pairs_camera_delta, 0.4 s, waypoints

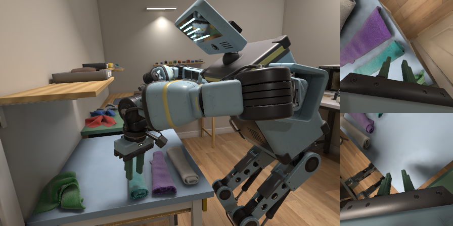R -79 1 1081, 13 97 -20, -86 21 46, 29. L -108 181 601, -8 93 35, -62 22 -75, 30. Base. Camera 1162, -5 -97 -25

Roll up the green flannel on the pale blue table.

R: position x=-4 y=-3 z=+12 rotation rx=-1.2 ry=-15.3 rz=+3.2 | L: position x=-22 y=+4 z=-1 rotation rx=-10.0 ry=+18.8 rz=+12.8 | base forward=+0 left=+0 turn_left=+0.0
